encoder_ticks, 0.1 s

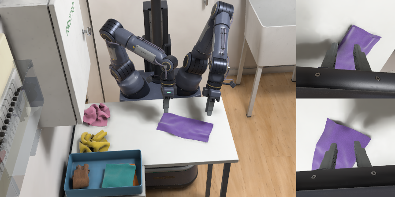R joints -36 28 15 98 -40 69 -27, 410 14 950, 29 -11 -95, -96 -6 -29, 32. L joints 2 4 6 109 -12 48 -83, 445 213 947, 33 -20 -92, 94 4 33, 30. Torso joints 396. Base. Camera 1709 -53 2169, -75 -1 -66, 3 100 -5
1643,2367,2214,3159,1594,2839,1738,32,2072,2095,2115,3292,1908,2597,1106,30,396,0,0,2048

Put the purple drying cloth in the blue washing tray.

1695,2389,2235,3108,1624,2849,1587,32,2051,2104,2118,3281,1889,2622,1226,30,396,0,0,2048
